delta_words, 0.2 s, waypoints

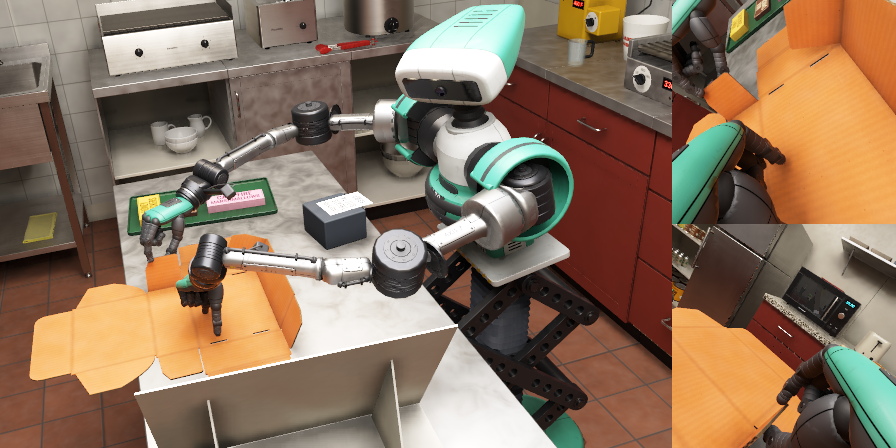R -429 767 1341, -26 88 -40, -66 -46 -60, 12, tips 16 27 123, 16 64 124, 6 43 72, -9 40 64, -21 39 58. L -298 825 1192, -2 100 -1, 46 0 -89, 48, tips 11 -3 125, 14 -88 128, 6 -45 63, -10 -43 56, -22 -42 51. Base. Camera 842, -3 47 88, 100 6 0

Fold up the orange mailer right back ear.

R right 4 down 1 near 24 tipaway 3 ccw 9 tipleft 1 open 1t499496501i499506501m500500502r500500502l500500502 L right 1 down 23 near 3 tipright 1 close 15t504492501i501502500r500500500l501501500 B500500500
